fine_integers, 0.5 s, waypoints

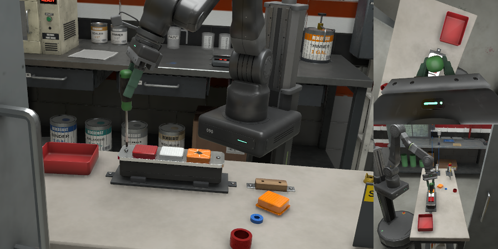R 593 -40 239, 31 -23 -92, -55 -83 2, 32. Base. Camera 1318 695 546, -75 -56 -36, -62 79 5
59334,-4003,23938,28313,-8446,5588,3248,0,0,0

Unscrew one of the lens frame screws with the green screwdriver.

59632,-4192,23839,18786,-20930,3543,0,-3,10,0
